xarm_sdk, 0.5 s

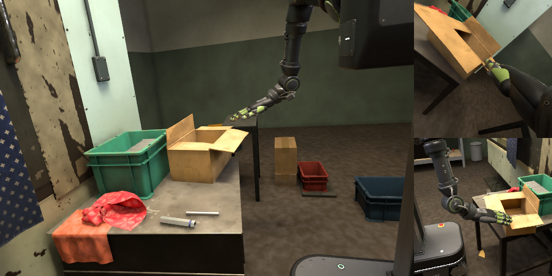R 327 -444 609, 19 2 -98, 98 9 19, 25, tips 54 94 69, 29 132 87, 5 140 91, -18 133 87, -41 113 77. Camera 248 524 861, 26 -92 -28, -96 -24 -10
arm.set_servo_cartesian([327.3, -443.9, 608.8, 169.2, -0.3, 95.4])
arm.set_gripper_position(258)
arm.move_thumb(53.9, 94.4, 68.5)
arm.move_index(28.8, 131.8, 86.9)
arm.move_middle(4.9, 140.2, 90.8)
arm.move_ring(-18.3, 132.7, 87.2)
arm.move_little(-41.4, 112.7, 77.2)

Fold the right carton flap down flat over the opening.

arm.set_servo_cartesian([320.7, -485.2, 546.3, 162.8, -0.4, 102.0])
arm.set_gripper_position(251)
arm.move_thumb(54.0, 94.4, 68.8)
arm.move_index(28.9, 131.2, 87.4)
arm.move_middle(4.7, 140.1, 91.2)
arm.move_ring(-18.2, 132.0, 87.8)
arm.move_little(-41.7, 112.9, 76.9)
